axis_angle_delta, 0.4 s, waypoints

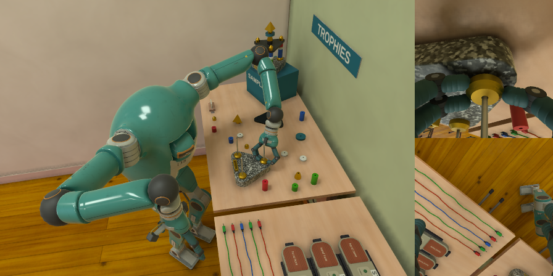R 433 -383 307, 0 1 -100, -99 14 0, 126, tips 0 -75 146, 12 74 147, -12 74 147. L 410 218 46, -3 -42 -91, 100 -8 0, 30, tips 0 26 129, 12 -21 129, -12 -20 130. Base. Camera 791 -642 1056, -47 58 -66, 83 54 -11

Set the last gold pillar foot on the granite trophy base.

right position: 0.0 0.0 0.0
left position: -0.1 0.1 0.4; rotation: -0.85 0.49 -0.20 0.2; gripper: 3.9; thumb: 0.0 0.6 0.0; index: 0.0 -0.5 0.0; middle: 0.0 -0.6 0.0
base: 0.0 0.0 0.0
